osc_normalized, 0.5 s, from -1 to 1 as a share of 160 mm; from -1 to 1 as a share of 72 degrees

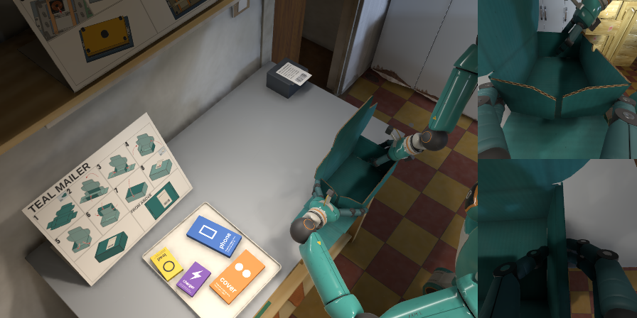R 478 -112 869, 58 4 -81, 1 -100 -4, 21, tips 0 -20 144, 12 17 145, -12 18 145. L 481 93 876, 0 -94 -34, -100 0 -1, 126, tips 0 87 138, 12 -85 140, -12 -82 141. Base. Camera 249 835 2008, 40 -45 -80, -76 -65 -1

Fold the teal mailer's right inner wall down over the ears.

[-0.002, -0.041, 0.025, 0.067, 0.000, 0.048, 0.98, 0.000, 0.022, -0.006, 0.000, -0.011, 0.001, 0.000, -0.012, 0.002, 0.000, 0.000, 0.000, 0.000, 0.000, 0.000, -1.00, 0.000, -0.004, -0.002, 0.000, 0.008, -0.001, 0.000, 0.004, 0.001, 0.000, 0.000, 0.000]
